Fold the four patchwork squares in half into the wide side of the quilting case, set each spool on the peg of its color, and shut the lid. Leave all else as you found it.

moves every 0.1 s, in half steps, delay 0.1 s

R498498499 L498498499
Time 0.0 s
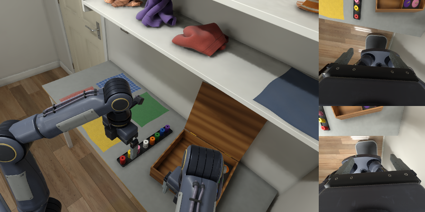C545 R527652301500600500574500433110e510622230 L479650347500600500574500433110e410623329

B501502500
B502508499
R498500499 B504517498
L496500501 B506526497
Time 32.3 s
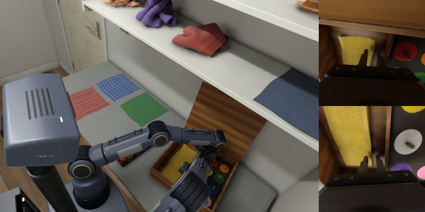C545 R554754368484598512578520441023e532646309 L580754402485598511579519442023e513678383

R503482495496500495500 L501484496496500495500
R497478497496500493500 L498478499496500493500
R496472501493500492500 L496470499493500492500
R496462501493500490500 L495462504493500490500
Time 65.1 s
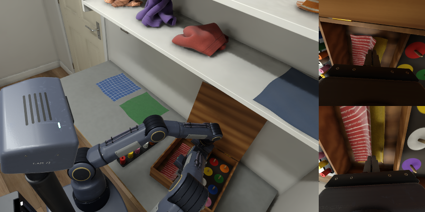C545 R547748373482597514578523441002e531645306 L573747407482597514579523443002e510669382

R513520488 L511520488503500503500
R510518491 L509518489
R507514494 L507514494
R503508495502500499500 L503508495
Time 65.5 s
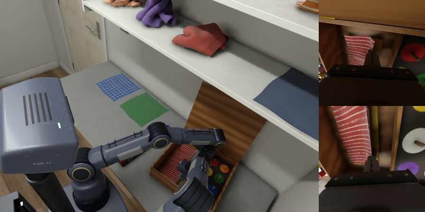C545 R550752370480597515577525442002e535648305 L576752404479596516578526443002e513676379

R501504496
L499500498
hold
hold
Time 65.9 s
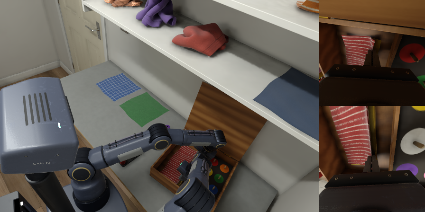C545 R551754370480597516577526442002e535649304 L576753404479597516578526443002e514678379

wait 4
R498500499500500500521 L498498499500500500521
hold
hold
hold
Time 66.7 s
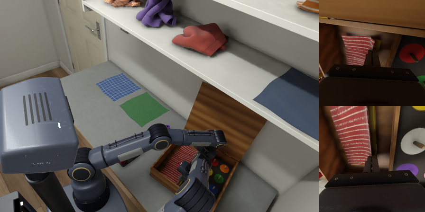C545 R551754370480597516577526442002e535649304 L576753404479597515578526443009e514678379

hold
R500498500
hold
hold
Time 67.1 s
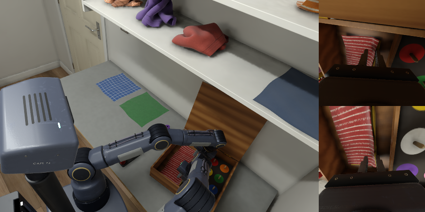C545 R551754370480597516577526442023e536649304 L576753404479597515578526443023e514678379

R499498498
R505498494498500499500 L503498495499500498500
R510498491497500497500 L508498491497500497500
R509498489496500495500 L511498488496500495500
R509498489496500493500 L510498491496500493500
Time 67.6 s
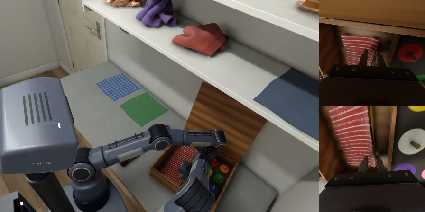C545 R552754369481597515577524442023e535649304 L578753403480597515578525443023e514678379

R508498491496500493500 L508496491496500493500
R507496494496500493500 L504496493496500493500
R505490494494500493500 L504492493494500495500
R505484494494500493500 L503484495494500495500
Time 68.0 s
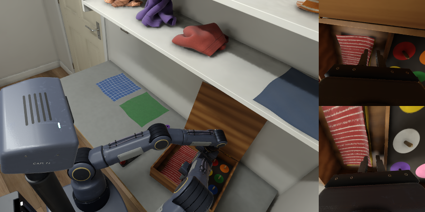C545 R554753367485598512578519441023e534647305 L580753401485598512579519442023e514677379

R501480498496500495500 L501480498496500493500
R498476499496500495500 L498476499496500493500
R496468501493500492500 L496468499493500492500
R497460503493500490500 L494458502493500492500
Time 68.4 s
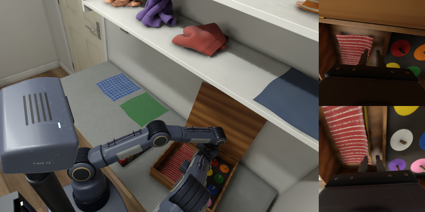C545 R555750367489599508579514440023e531645306 L580750401489599508580514442023e512673381

R493450504493500492500 L491450505493500492500
R489444505496500493500 L489444505494500493500
R485440506496500495500 L483440507496500495500
R481440508496500495500 L480438510496500495500
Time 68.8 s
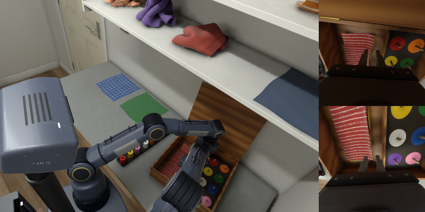C545 R553740368495600504580506440023e525641306 L579740402494600504580507441023e507665383

R476442511496500495500 L476440511496500495500
R475446514497500497500 L474448512497500497500
R476454511497500497500 L476454511497500497500
R479464508 L479464508
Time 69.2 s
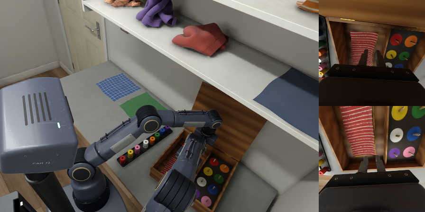C545 R549728370499600502580502440023e519637304 L575728404498600501581502441023e501656385

R485474506498500499500 L485474506499500498500
R490484503 L490482503
R494492500 L494490502
hold
